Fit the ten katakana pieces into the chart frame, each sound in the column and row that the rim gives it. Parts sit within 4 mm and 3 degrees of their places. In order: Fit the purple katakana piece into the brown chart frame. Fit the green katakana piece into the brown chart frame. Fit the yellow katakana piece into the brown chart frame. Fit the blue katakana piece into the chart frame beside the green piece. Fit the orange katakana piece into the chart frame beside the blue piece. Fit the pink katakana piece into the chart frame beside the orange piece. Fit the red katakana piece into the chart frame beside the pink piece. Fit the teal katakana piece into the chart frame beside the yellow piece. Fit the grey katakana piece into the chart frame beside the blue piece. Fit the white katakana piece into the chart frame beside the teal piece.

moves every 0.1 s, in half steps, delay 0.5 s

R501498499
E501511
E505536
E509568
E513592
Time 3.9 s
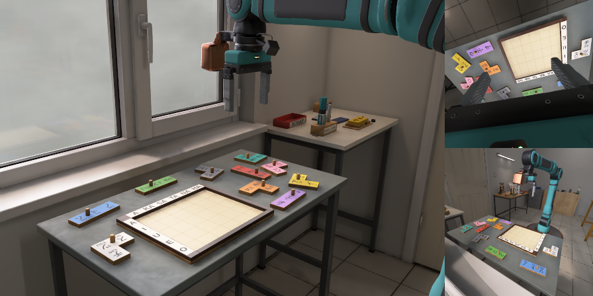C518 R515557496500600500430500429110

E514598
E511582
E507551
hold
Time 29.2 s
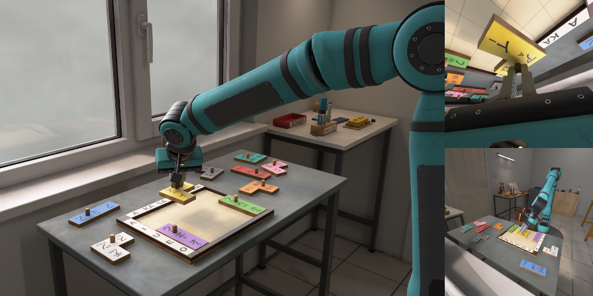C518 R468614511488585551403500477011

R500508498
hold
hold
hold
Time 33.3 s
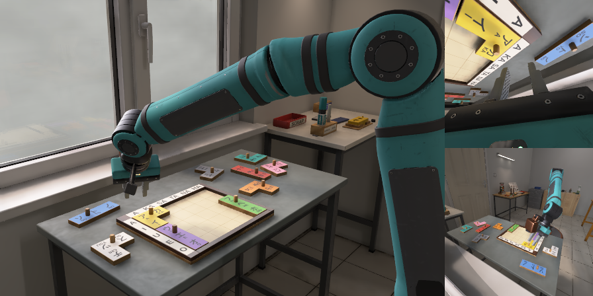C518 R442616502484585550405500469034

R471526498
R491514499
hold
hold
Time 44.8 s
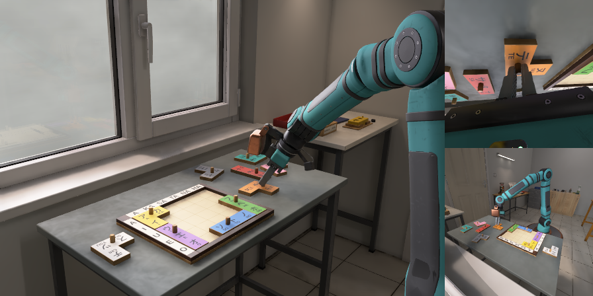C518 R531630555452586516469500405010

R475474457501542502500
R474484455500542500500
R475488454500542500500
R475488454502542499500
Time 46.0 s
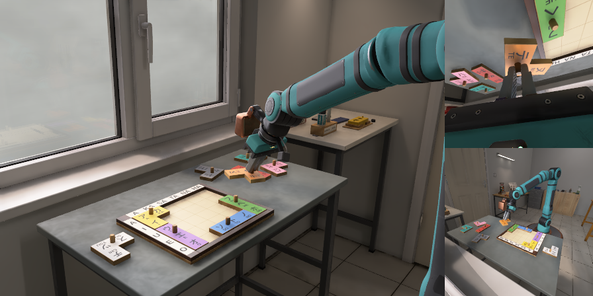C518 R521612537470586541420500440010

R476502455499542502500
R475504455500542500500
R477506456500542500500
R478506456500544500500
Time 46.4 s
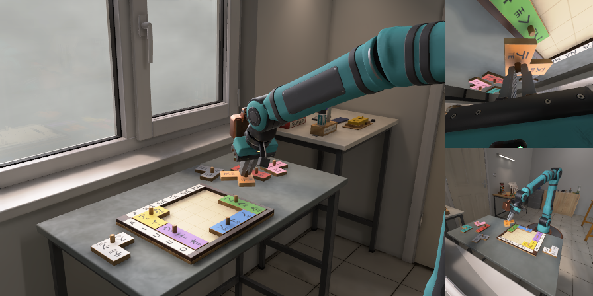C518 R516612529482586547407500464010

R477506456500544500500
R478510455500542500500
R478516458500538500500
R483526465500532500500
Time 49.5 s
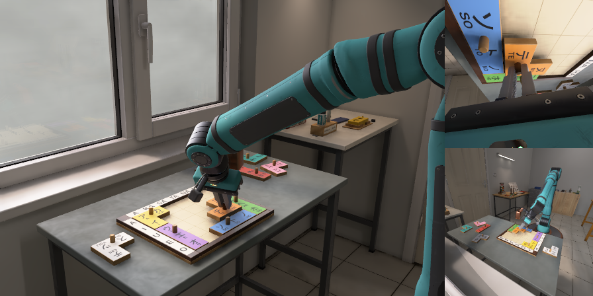C518 R503625506518586547407499538010

hold
hold
hold
hold
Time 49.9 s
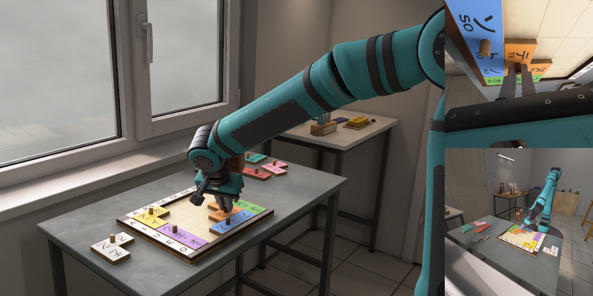C518 R504627506518586547407499538010

R503482503
R507464512500504500500
R518446540500510500500
R531444569500518500500
R544456594500526500500
R549472607501530497500
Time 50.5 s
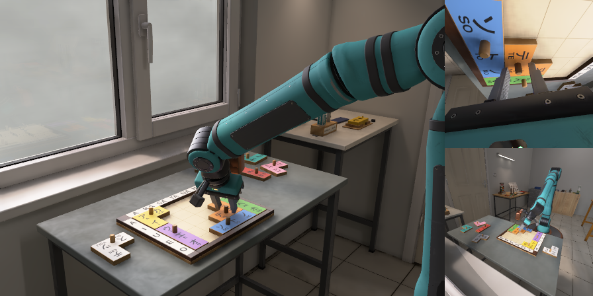C518 R504628506519586548407499538034

R551482613501530497500
R550486614502530499500
R553486614503530498500
R553490615503530498500
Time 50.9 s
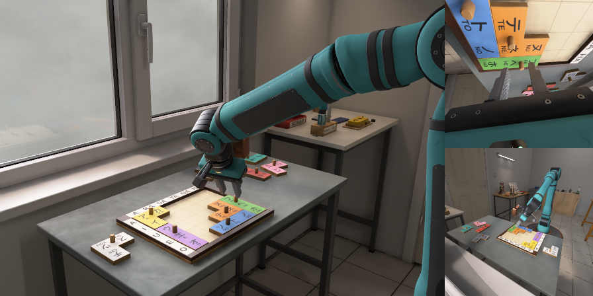C518 R507620513521586546410499543034

R552494616503530497500
R551498616501532499500
R550500614503532497500
R552502613503530497500
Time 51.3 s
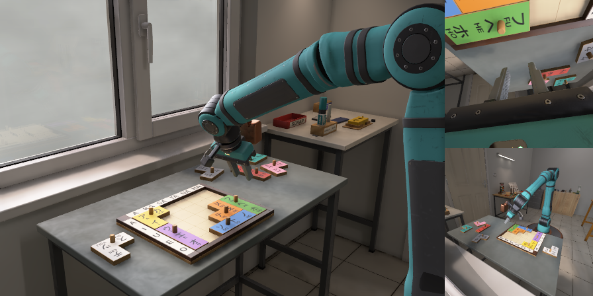C518 R517615537531586540421500562034

R550504614502530497500
R550508612501530498500
R548512610501530498500
R547514608503528499500
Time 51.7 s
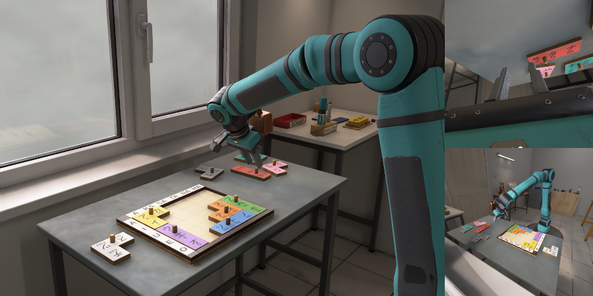C518 R527615559540585533436500577034

R543518596503526499500
R534522579501522498500
R525524551501514498500
R513520528501508498500
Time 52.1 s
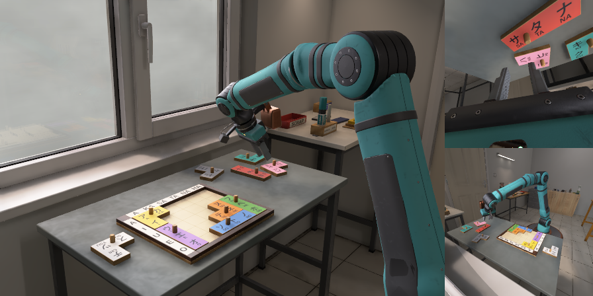C518 R536616581547585525452501588034

R507510511
hold
hold
hold
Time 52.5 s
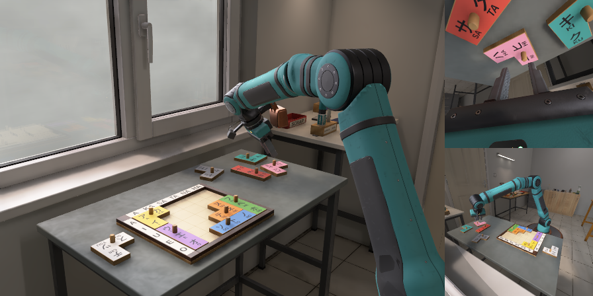C518 R544621599551585517468501595034

hold
hold
R499496496
R497496495
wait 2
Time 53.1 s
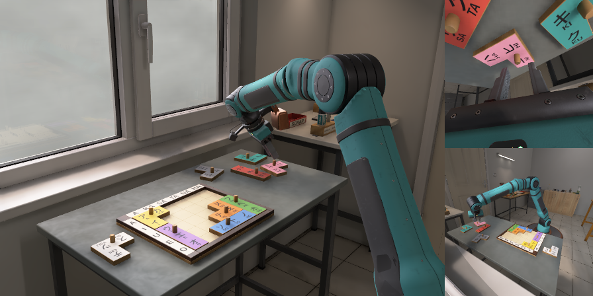C518 R545623601551584516470500595034

hold
R504510499
R510524501
R512532502
R512528502
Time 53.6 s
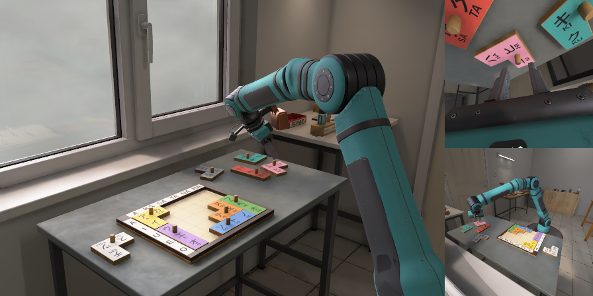C518 R545623601551584516470500595034

R507516498
R505506497
R501498498
hold
R499496497502500501466
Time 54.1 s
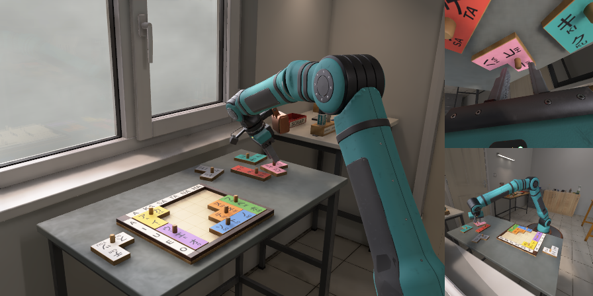C518 R546627601551584516470501595034

hold
hold
hold
R501496498
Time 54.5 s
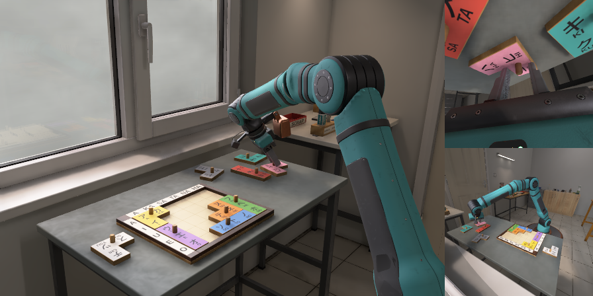C518 R547630602551584516470501595034

R501486498
R499472497500498500500
R496446492500492500500
R492428487500486500500
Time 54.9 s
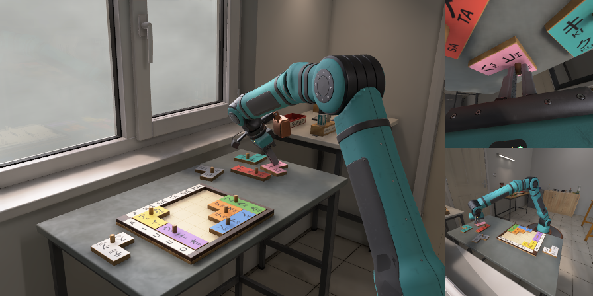C518 R547630602551584517470500595011

R486428478501476498500
R480444473501466498500
R479468472500464500500
R482482473500466500500
R488492481500474500500
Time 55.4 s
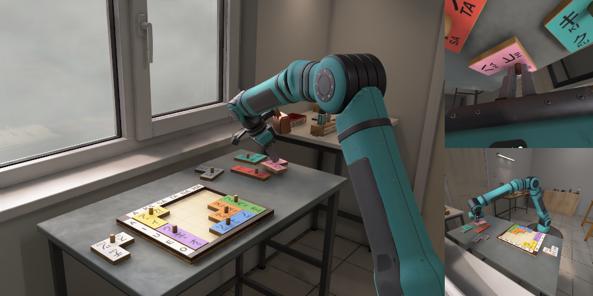C518 R547627602551584517469500595011

R490496486500482500500
hold
hold
R500496497
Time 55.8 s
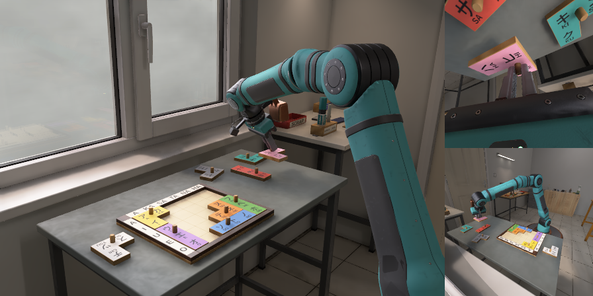C518 R544615597547584527450500587011

hold
hold
R496494492500494500500
R491494488500486500500
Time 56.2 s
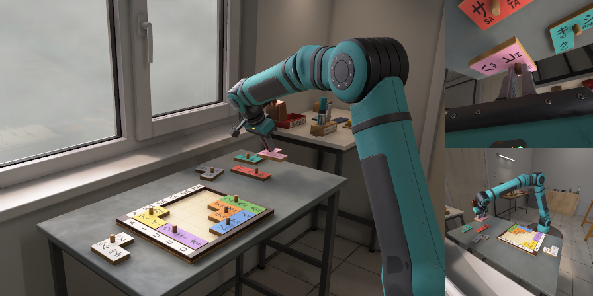C518 R542615595544584533440500580011

R486492479502474501500
R480492473502464501500
R476490467501458501500
R475492466500458500500
R476492465500458500500
R475492466500456500500
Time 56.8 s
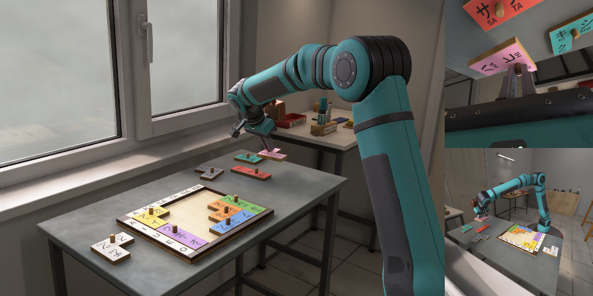C518 R541614594541584535435500576011

R474490466500456500500
R475492466500456500500
R474492465501456502500
R475492464501456502500
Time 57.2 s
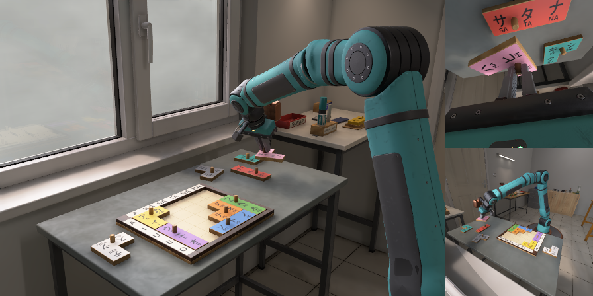C518 R536613588531584545417500556011

R474492466501458502500
R475494466498458500500
R474494465498456500500
R474494465500456500500
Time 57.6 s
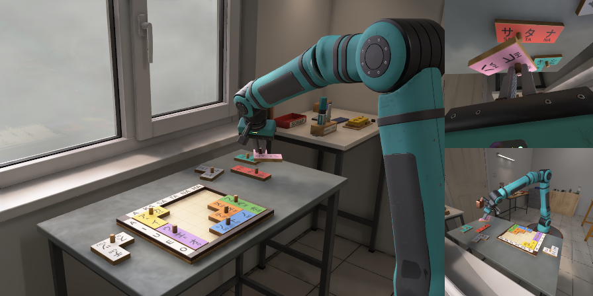C518 R532613583519584551406501533011

R475494465500456502500
R475496465500456500500
R475496465500456500500
R476496463500456500500
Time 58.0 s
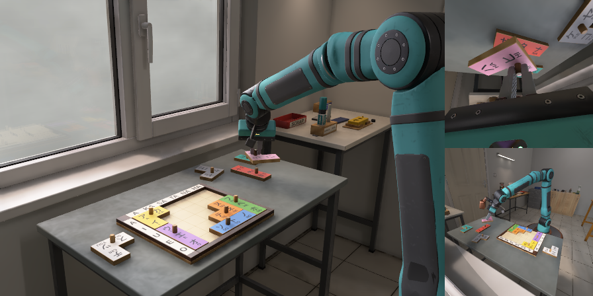C518 R527612576501584554400500502011

R476498465499456502500
R476496464499456502500
R473496464500456500500
R475498464500456500500
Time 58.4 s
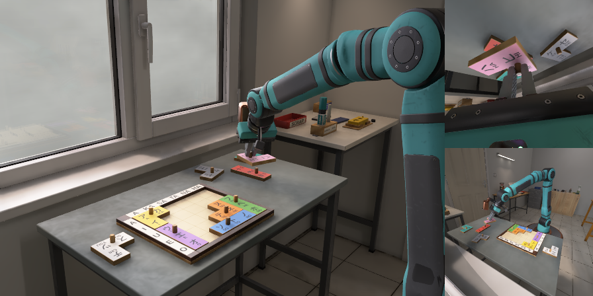C518 R522611570487584553403500476011

R474500463500456500500
R476500463500456500500
R476498464500456500500
R476498465500456500500
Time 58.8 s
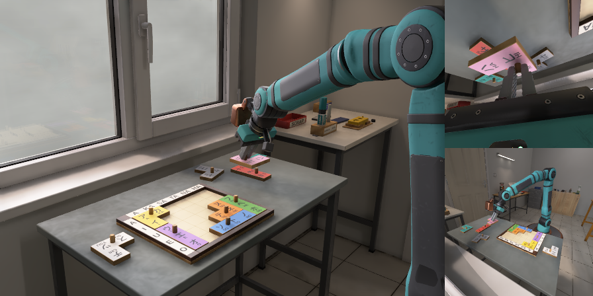C518 R517611563471584546416500446011

R475500463500456500500
R475500464498456501500
R476500463498456501500
R476502465500456500500
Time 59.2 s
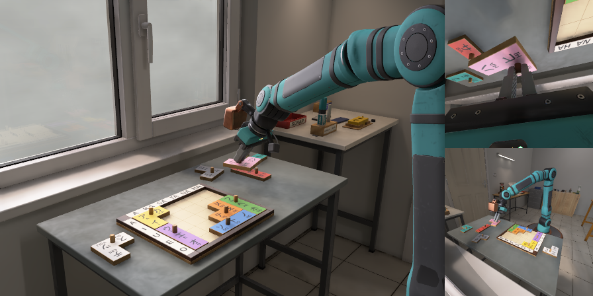C518 R512612556459584536434500425011

R476502462500456500500
R477502461500458500500
R476502463498458500500
R475502464500456500500
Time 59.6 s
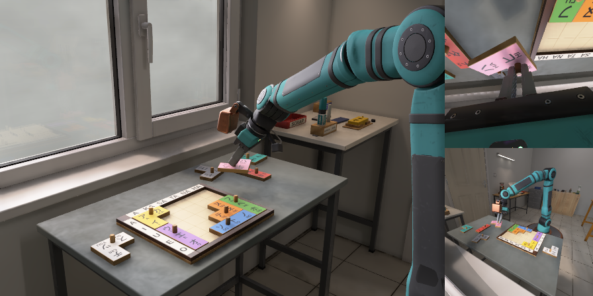C518 R507612550451584522459500409011

R476502464500456500500
R477502465500456500500
R478502463498456500500
R476504463498456500500
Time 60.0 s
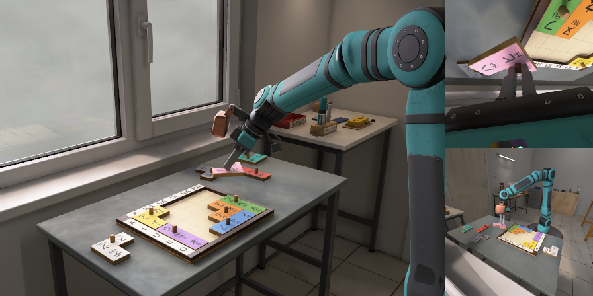C518 R503613544447584510483501401011

R477506463500458500500
R478510465499458502500
R480520468499462502500
R483534473500468500500
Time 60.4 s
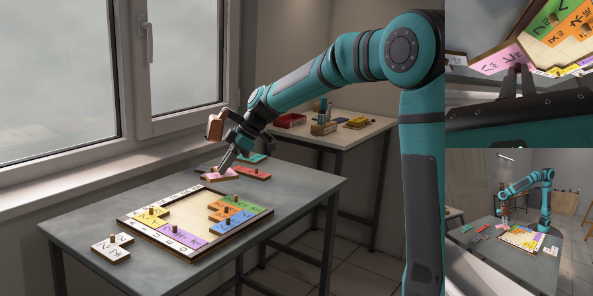C518 R498614537447584492515501401011

R489538481500478500500
R495532488500488500500
R499518494
hold
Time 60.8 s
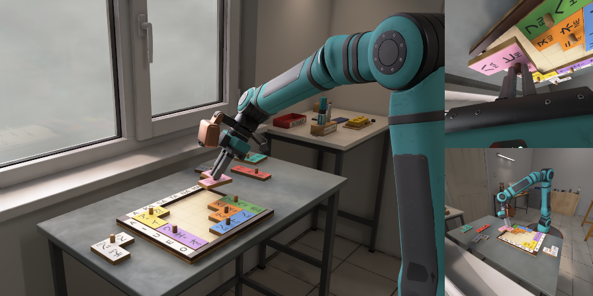C518 R494616530451584478542501409011

hold
hold
hold
hold
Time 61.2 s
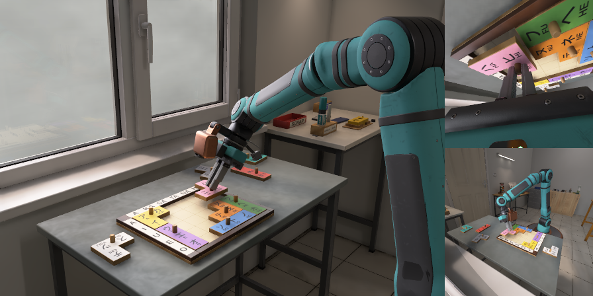C518 R492623527454584471554500416011

R499500497498498499500
R499502497
R499506497
R499506497
R501506498
R501508498
R504508498
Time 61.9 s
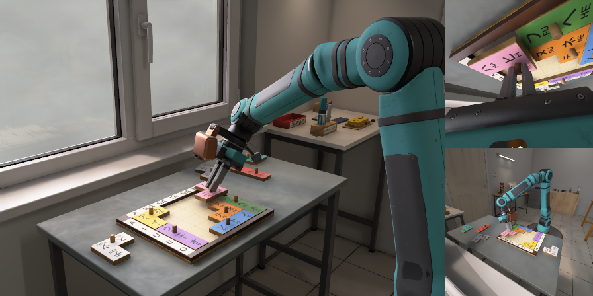C518 R492623527454584471554500416011

R504508498
R503504499
R503502499
R501502498500500500523
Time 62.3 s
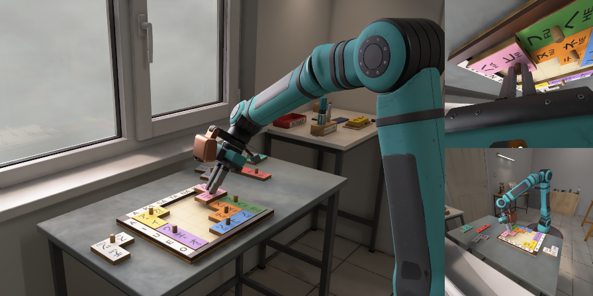C518 R492625527455584470555499416011

hold
hold
hold
hold
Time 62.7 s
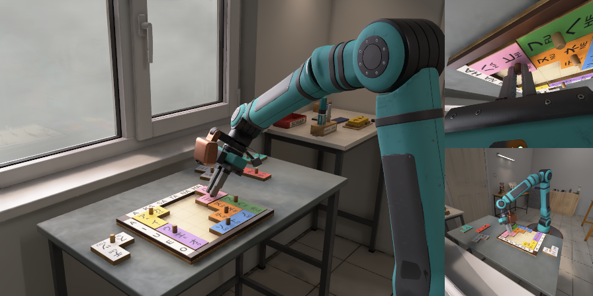C518 R492627527455584470555499416011

hold
R502482501501502498500
R507464507501504498500
R524446530502512501500
R541440555502520501500
R557454579500528500500
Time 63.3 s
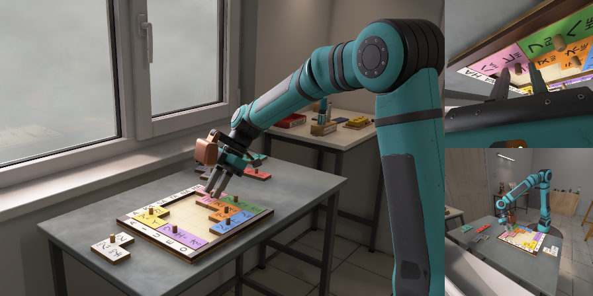C518 R492628527455584470555499416034

R563470592500534500500
R569486599500536500500
R573490600502536501500
R573496600503536499500
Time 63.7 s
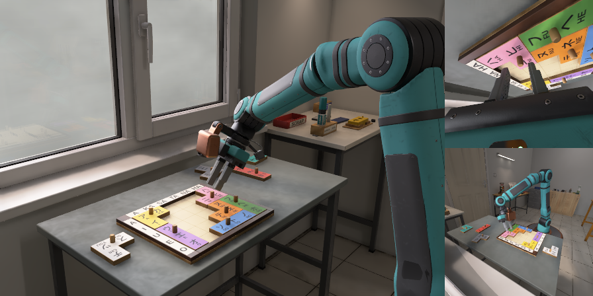C518 R495621531453584473550500414034

R573500600502538499500
R572508600500538498500
R569514598502536500500
R560520584502530500500
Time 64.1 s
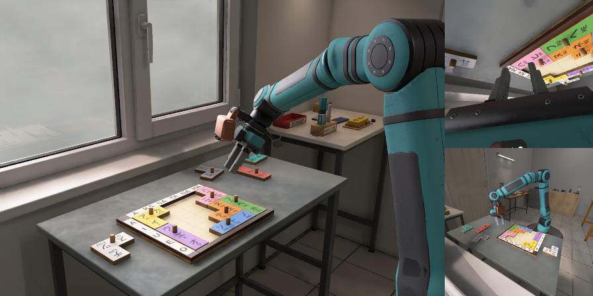C518 R507616549448584483531499405034

R549524568502526500500
R532524544502518498500
R517522525502510498500
R507512509
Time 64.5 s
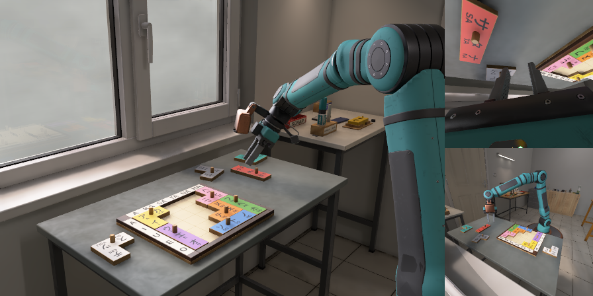C518 R520616566446584494510499400034

hold
hold
hold
R494510499
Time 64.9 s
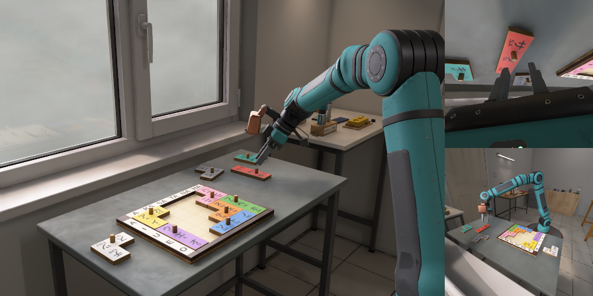C518 R530622581446584504491500400034

R488524499
R484532498
R486528497
R492518497
hold
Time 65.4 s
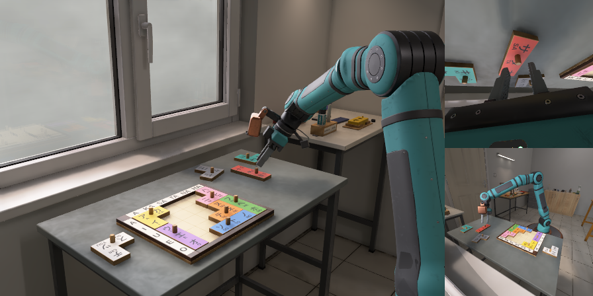C518 R531623582447585505491500400034

R500500498
hold
R500496498500500500466
hold
